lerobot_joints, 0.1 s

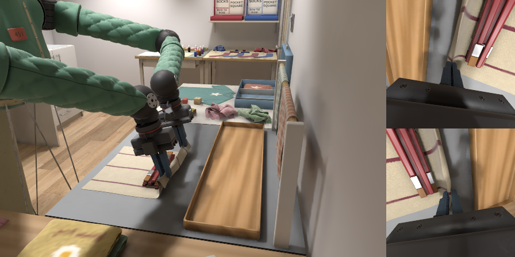R joints 94 60 -119 117 -117 61 -18, 708 -332 59, 28 -3 -96, 96 -10 28, 8. L joints 75 17 -95 101 -122 80 -9, 729 -133 58, 27 -4 -96, -96 10 -27, 2. Torso joints 714. Base. Camera 875 -1063 494, -11 92 -38, 99 12 -1
{"right_j1.pos": 94.3, "right_j2.pos": 59.7, "right_j3.pos": -118.7, "right_j4.pos": 116.9, "right_j5.pos": -117.2, "right_j6.pos": 60.9, "right_j7.pos": -17.6, "right_grip.pos": 7, "left_j1.pos": 75.5, "left_j2.pos": 17.3, "left_j3.pos": -94.7, "left_j4.pos": 100.5, "left_j5.pos": -121.6, "left_j6.pos": 80.3, "left_j7.pos": -9.0, "left_grip.pos": 2, "t1.pos": 714.1, "forward.pos": 0.0, "left.pos": 0.0, "turn_left.pos": 0.0}

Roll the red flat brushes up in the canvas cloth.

{"right_j1.pos": 93.6, "right_j2.pos": 61.6, "right_j3.pos": -118.6, "right_j4.pos": 120.6, "right_j5.pos": -125.2, "right_j6.pos": 60.6, "right_j7.pos": -12.8, "right_grip.pos": 4, "left_j1.pos": 75.8, "left_j2.pos": 17.8, "left_j3.pos": -96.0, "left_j4.pos": 104.2, "left_j5.pos": -127.4, "left_j6.pos": 80.6, "left_j7.pos": -4.9, "left_grip.pos": 1, "t1.pos": 714.2, "forward.pos": 0.0, "left.pos": 0.0, "turn_left.pos": 0.0}
